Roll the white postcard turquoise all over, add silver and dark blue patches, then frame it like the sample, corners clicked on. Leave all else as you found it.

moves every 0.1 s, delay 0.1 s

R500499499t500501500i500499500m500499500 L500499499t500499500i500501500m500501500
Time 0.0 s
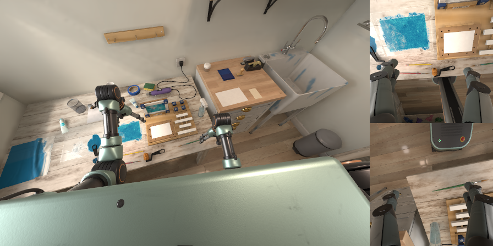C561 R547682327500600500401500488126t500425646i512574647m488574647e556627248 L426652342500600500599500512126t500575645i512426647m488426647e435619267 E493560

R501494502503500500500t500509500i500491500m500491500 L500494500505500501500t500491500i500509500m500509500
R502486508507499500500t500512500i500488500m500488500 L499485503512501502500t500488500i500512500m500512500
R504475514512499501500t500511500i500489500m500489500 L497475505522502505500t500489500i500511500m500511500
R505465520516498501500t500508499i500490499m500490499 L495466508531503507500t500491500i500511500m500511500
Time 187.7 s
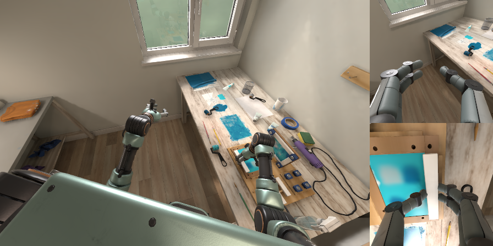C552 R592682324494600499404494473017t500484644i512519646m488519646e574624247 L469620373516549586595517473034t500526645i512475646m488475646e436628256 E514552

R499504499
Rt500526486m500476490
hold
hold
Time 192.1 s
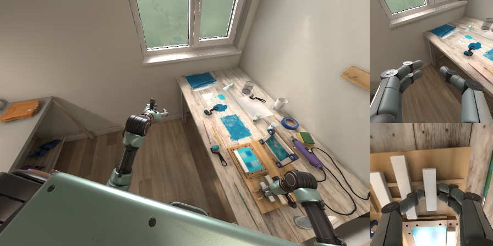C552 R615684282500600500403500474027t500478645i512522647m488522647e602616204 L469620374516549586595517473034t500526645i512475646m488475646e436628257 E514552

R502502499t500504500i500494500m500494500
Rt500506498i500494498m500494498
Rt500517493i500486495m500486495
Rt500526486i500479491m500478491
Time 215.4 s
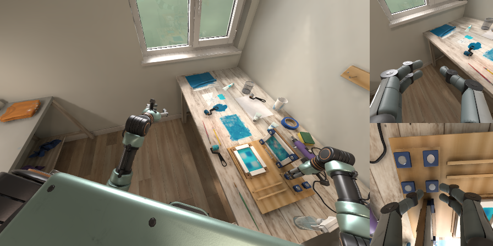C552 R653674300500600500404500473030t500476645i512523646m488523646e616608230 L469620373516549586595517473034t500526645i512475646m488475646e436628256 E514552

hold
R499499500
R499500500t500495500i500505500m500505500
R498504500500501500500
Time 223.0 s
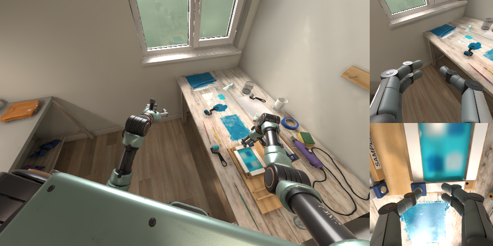C552 R608677350497600499404497474039t500472645i512528647m488528647e585605276 L469620373516549586595517473034t500526645i512475646m488475646e436628256 E514552

R500510498
R499513498t500497501
R499515498
R498516497t500495503
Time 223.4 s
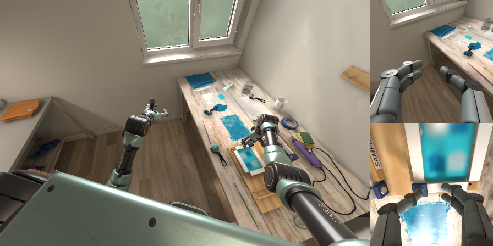C552 R610679351499600500403499474036t500475643i512528647m488528647e585605278 L469620374516548586595517473034t500526645i512475646m488475646e437628257 E514552

R497515497t500493504
Rt500492504
Rt500491505
Rt500490505
R497511497t500489505
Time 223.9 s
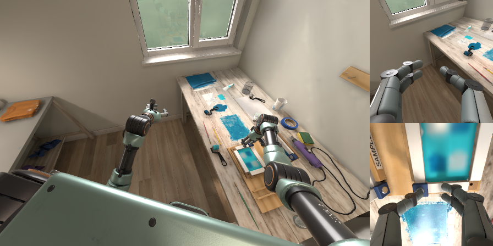C552 R610679352500600501403500475035t500476644i512528647m488528647e585604279 L469620374516548586595517473034t500526645i512475646m488475646e437628258 E514552

R497505497t500488505
R498497497t500488504
R500489497
R504485494500503502500t500493501
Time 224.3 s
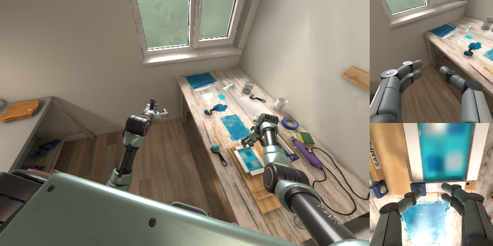C552 R608677350498600500403498474041t500469647i512528647m488528647e584606276 L469620374516549586595517473034t500526645i512475646m488475646e437628257 E514552

R505487488500510501500t500503498
R506494480500520500500t500507497
R508497477499532500500
R511499475499541500500
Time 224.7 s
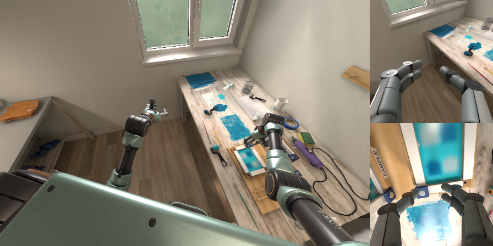C552 R610673344497600500400497496043t500468647i512528647m488528647e586611268 L469620373516549586595517473034t500526645i512475646m488475646e436628256 E514552

R512500474499546500500t500502499
R512500473498546500500
R512499472498547500500t500501500
R512499472499547500500
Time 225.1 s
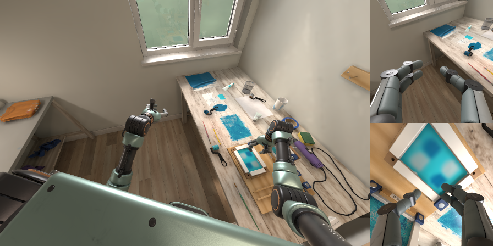C552 R615673334497600500415498553040t500471645i512528647m488528647e589615259 L469620373516549586595517472034t500526645i512475646m488475646e436628256 E514552

R512500472499547499500
R512500472499548499500
R511499473499547500500
R511499473499548500500
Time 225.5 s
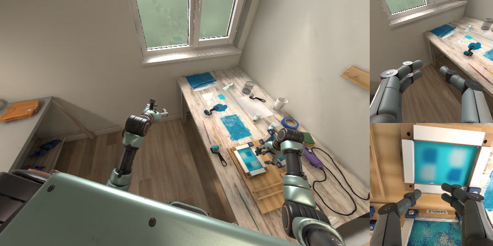C552 R621673321498600500479500598040t500471646i512528647m488528647e596618244 L469620373516549586595517473034t500526645i512475646m488475646e436628256 E514552

R512500473499547500500
R512500472499548500500
R512499472500547500500
R512499473500548500500
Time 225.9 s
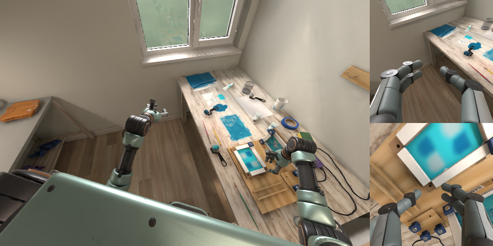C552 R626673311498600500539501592040t500471646i512528647m488528647e601618236 L469620373516549586595517472034t500526645i512475646m488475646e436628256 E514552

R511499473499547500500
R512499473499547500500
R514499474499548500500
R517499477500547500500
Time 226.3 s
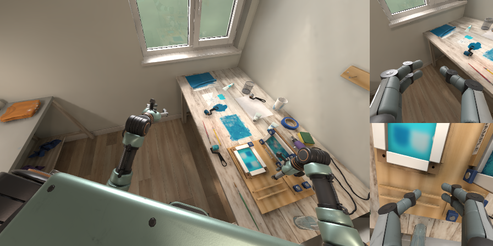C552 R632673298499600500593501536040t500471646i512528647m488528647e611613220 L469620373516549586595517472034t500526645i512475646m488475646e436628256 E514552

R521500480500548499500
R523500484499547500500
R526499487499548500500
R527499490500548499500
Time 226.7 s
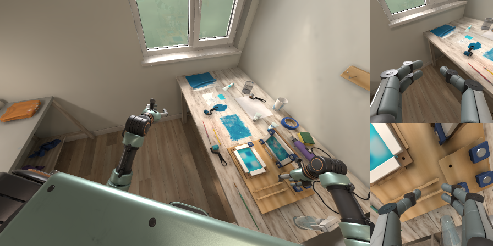C552 R640674291499600500597501475040t500471646i512528647m488528647e616607215 L469620373516549586595517473034t500526645i512475646m488475646e436628257 E514552

R527499490500547499500
R525499491500544500500
R522498493500539500500
R516498494500530499500
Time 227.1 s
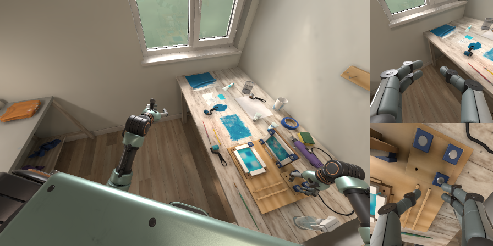C552 R652674287499600500558500418040t500471646i512528647m488528647e621602214 L469620373516549586595517473034t500526645i512475646m488475646e436628257 E514552

R511499495500521499500
R506499497500512500500
hold
hold
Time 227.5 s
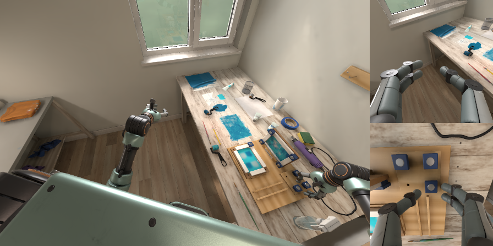C552 R657674285500600500527500404040t500471646i512528647m488528647e623600215 L469620373516549586595517473034t500526645i512475646m488475646e436628257 E514552

hold
hold
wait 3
R496509500500500499500
R495519500
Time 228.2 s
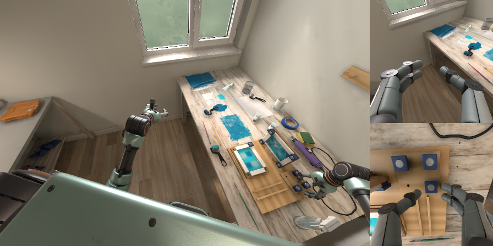C552 R658674285500600500527500404040t500471646i512528647m488528647e623600215 L469620373516549586595517473034t500526645i512475646m488475646e436628257 E514552

R496520500
R499514500
R499508499
hold
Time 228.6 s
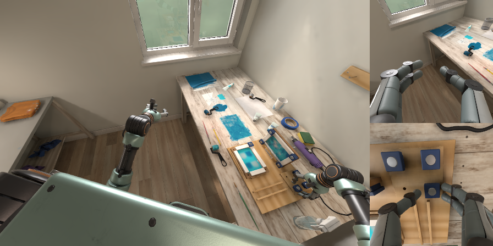C552 R656682285500600500527500404040t500471646i512528647m488528647e619605217 L469620373516549586595517473034t500526645i512475646m488475646e436628256 E514552

hold
hold
Rt500504500i500496500m500496500
Rt500505500i500495500m500495500
Rt500505500i500495500m500495500
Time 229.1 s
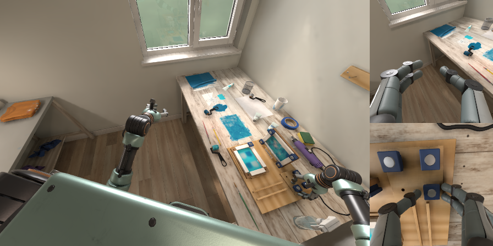C552 R656682285500600500527500404037t500473646i512526647m488526647e619605217 L469620373516549586595517473034t500526645i512475646m488475646e436628257 E514552

Rt500505500i500495500m500495500
Rt500503499i500498499m500497499
Rt500514495i500489497m500489497
Rt500525489i500481493m500481493
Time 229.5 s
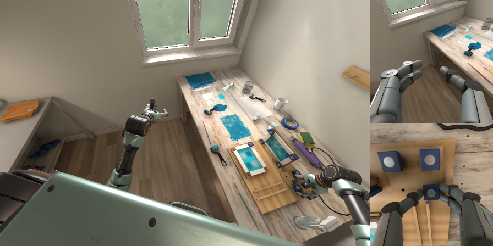C552 R656682285500600500527500404029t500476646i512523646m488523647e619605217 L469620373516549586595517473034t500526645i512475646m488475646e436628257 E514552

Rt500528487i500478492m500478492
R499497500t500528487i500478491m500478491
R499488500t500526488i500478492m500478492
R499479500
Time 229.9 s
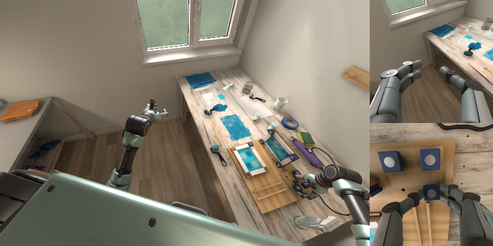C552 R656681285500600500527500404026t500479644i512522646m488522646e620604217 L469620373516549586595517473034t500526645i512475646m488475646e436628256 E514552

R496477502t500525489i500479492
R490479507
R481487514
R471495522t500524489m500479492
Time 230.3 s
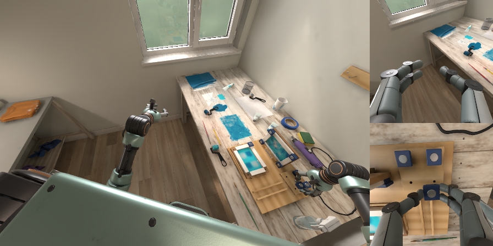C552 R654673288501600500527500404026t500479645i512522646m488522646e622602215 L469620373516549586595517473034t500526645i512475646m488475646e436628257 E514552

R461498531
R454499536499500500500t500524490i500480493
R451499538
R451498538
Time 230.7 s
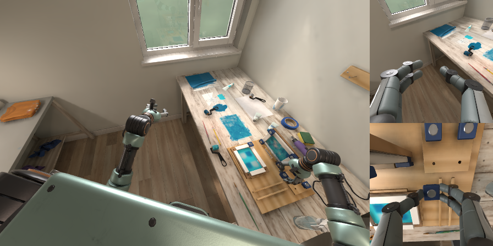C552 R636673302500600499527499404026t500479645i512522646m488522646e612612225 L469620373516549586595517473034t500526645i512475646m488475646e436628257 E514552

R451498538
R450498539499500500500
R452499537
R451499538
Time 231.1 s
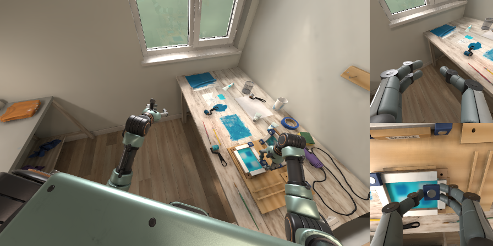C552 R615672319500600498527498404026t500479645i512522646m488522646e594620242 L469620373516549586595517473034t500526645i512475646m488475646e436628256 E514552

R452499538
R453499536500500499500
R456498534
R464498528500500500500
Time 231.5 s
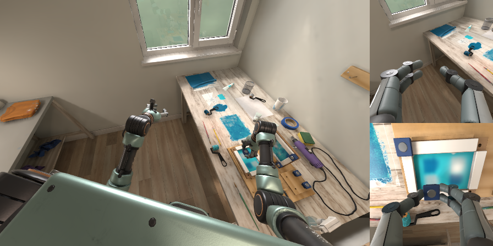C552 R595673335501600497527497404026t500479645i512522646m488522646e576620258 L469620373516549586595517473034t500526645i512475646m488475646e436628256 E514552

R474499520
R483499513
R492499505
hold
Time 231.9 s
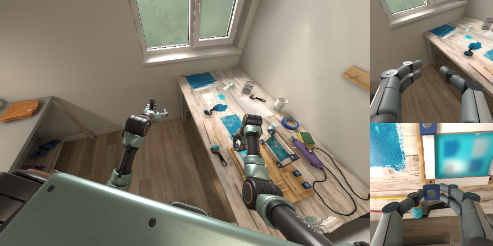C552 R585672344501600497527497404026t500479645i512522646m488522646e568616267 L469620373516549586595517473034t500526645i512475646m488475646e436628256 E514552

hold
hold
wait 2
R501499499
R502499499
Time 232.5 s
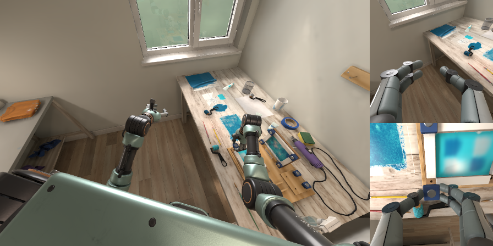C552 R585672344501600497527497404026t500479645i512522646m488522646e567616267 L469620373516549586595517473034t500526645i512475646m488475646e436628256 E514552

hold
hold
hold
R500507499
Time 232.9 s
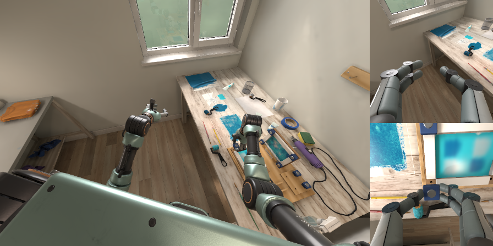C552 R585672344501600497527497404026t500479645i512522646m488522646e567616267 L469620373516549586595517473034t500526645i512475646m488475646e436628256 E514552

R501514500499501500500
R501515500
R501511499
R501508498
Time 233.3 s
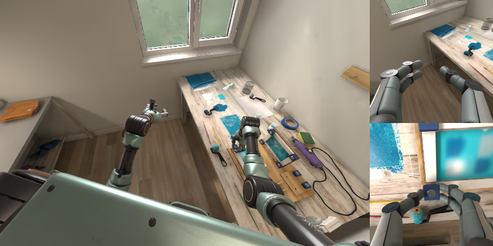C552 R585678344501600496526496403026t500479645i512522646m488522646e568615268 L469620373516549586595517473034t500526645i512475646m488475646e436628256 E514552

R501506498
R500504499
R500504499
Rt500523491m500480493
